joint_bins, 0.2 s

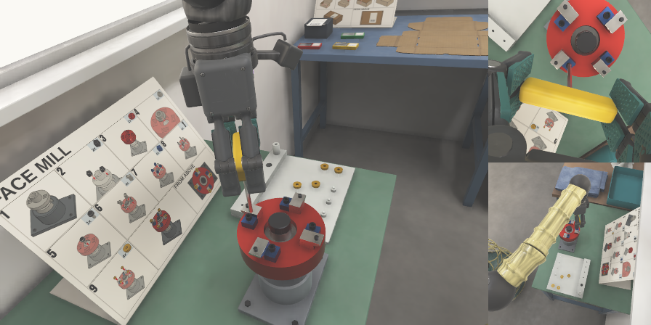R joints 111 11 80 79 -69 -89 -133, 785 132 274, 0 0 -100, -31 95 0, 82. Torso joints 570. Base. Camera 658 434 522, 30 -73 -61, -95 -28 -14

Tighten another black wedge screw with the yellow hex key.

127 127 127 126 128 128 127 165 128 128 128 128
